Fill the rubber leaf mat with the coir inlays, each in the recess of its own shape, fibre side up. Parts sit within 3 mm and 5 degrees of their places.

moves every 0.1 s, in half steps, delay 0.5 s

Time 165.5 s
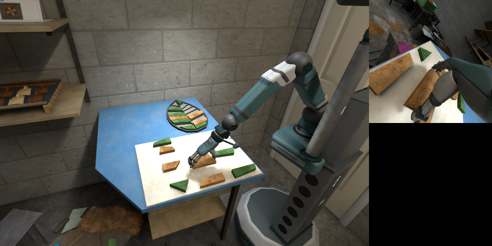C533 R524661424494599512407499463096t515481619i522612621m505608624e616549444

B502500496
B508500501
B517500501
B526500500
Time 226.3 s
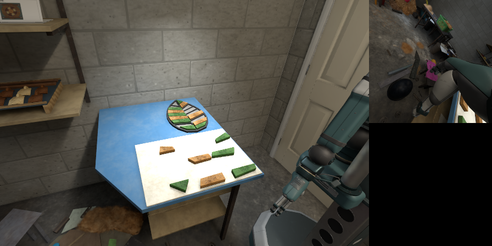C533 R598662362496600506415500447093t515491623i521595625m504601625e663534397

R434498610496536499500t500503500i500499500m501500500
R439498616494536501500t500503500i500496500m500498500
R446496620496536502500t500504500i500499500
R452498625496536502500
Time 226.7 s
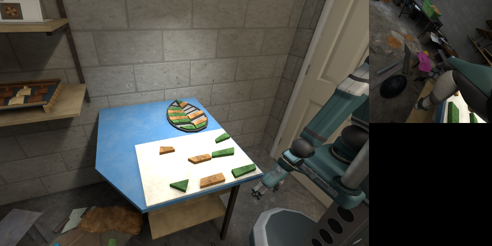C533 R583662377499600503405500469069t515501624i521583625m504586625e656536401

R459498630496536502500t500501500
R466500633494536501500t500504500i500498500m500498500
R474498635494536501500t499500500i500501500m501500500
R483498637496534502500t500502500m501500500
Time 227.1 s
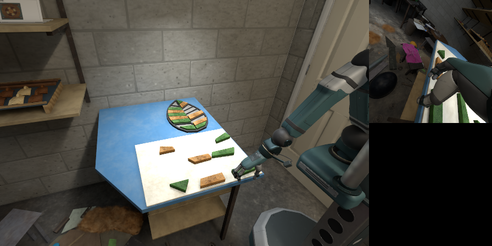C533 R570662398500600500400500495058t515508624i521580625m504583625e650538407

R490498637496534502500m500501500
R496500636496534502500
R503500636496532502500
R512500633496532502500
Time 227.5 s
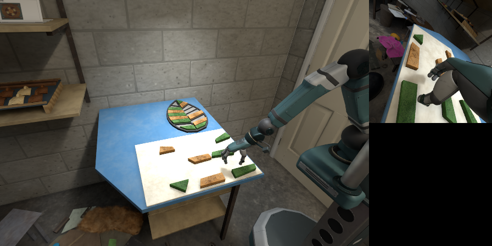C533 R561661423499600496402500520053t515512624i521579625m504580625e646541416

R518498622498528503500
R520500609499524502500
R519500589499520502500
R516500567499516502500
